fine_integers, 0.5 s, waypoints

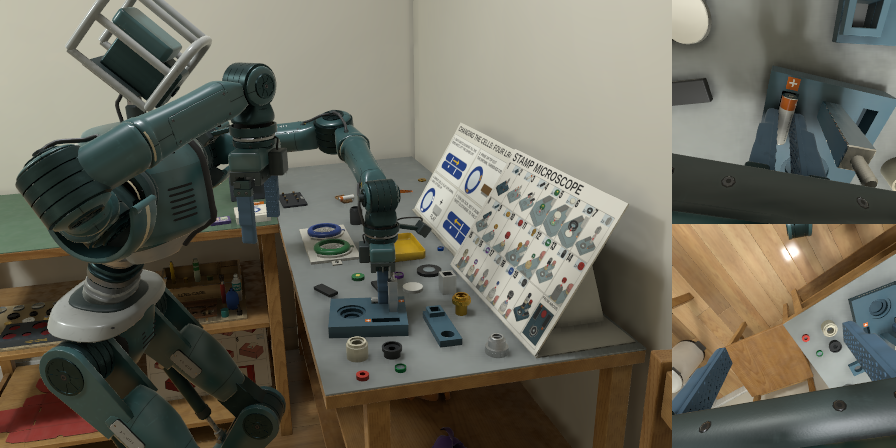R 343 -241 288, 0 -1 -100, 0 100 -1, 110. L 490 28 38, 0 0 -100, 16 -99 0, 13. Base. Camera 659 -1148 616, -20 92 -33, 98 19 -5
34318,-24078,28842,-10,-31383,100,11000,48962,2780,3820,31273,2531,-49,1303,0,0,0

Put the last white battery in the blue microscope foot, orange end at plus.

34311,-24079,28847,-11,-31386,101,11000,48836,2719,3820,31277,2523,-72,2803,0,0,0
